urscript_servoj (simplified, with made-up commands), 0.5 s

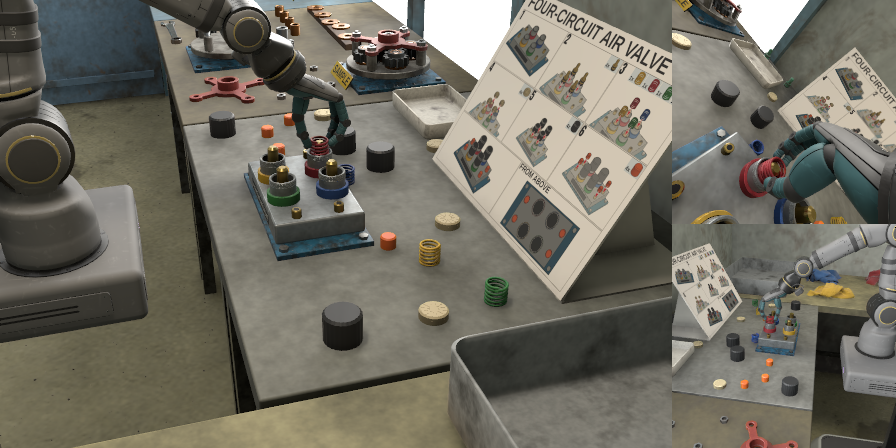R joints -7 -4 -4 126 2 21 -4, 461 35 94, 0 0 -100, 100 8 0, 23, tips 13 20 104, 20 55 105, 6 54 105. Torso joints 509. Base. Camera 201 -1030 562, 22 84 -49, 96 -27 -2
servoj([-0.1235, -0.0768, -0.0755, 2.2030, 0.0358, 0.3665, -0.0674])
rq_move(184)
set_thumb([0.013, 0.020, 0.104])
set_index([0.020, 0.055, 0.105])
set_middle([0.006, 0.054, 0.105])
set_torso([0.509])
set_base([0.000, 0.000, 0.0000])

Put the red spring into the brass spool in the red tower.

servoj([-0.1253, -0.0667, -0.0796, 2.2047, 0.0490, 0.3603, -0.0839])
rq_move(231)
set_thumb([0.013, 0.026, 0.103])
set_index([0.019, 0.052, 0.105])
set_middle([0.006, 0.051, 0.104])
